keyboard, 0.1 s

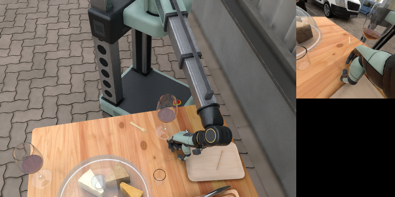R 124 995 523, -21 95 -23, -63 5 78, 10, tips 18 29 107, 18 65 108, 6 43 74, -10 40 66. Camera 1014, 1 78 63, 100 -1 0

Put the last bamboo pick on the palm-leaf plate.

> f5 s1 i1 x2 thumb 0 2 0 index 0 -2 0
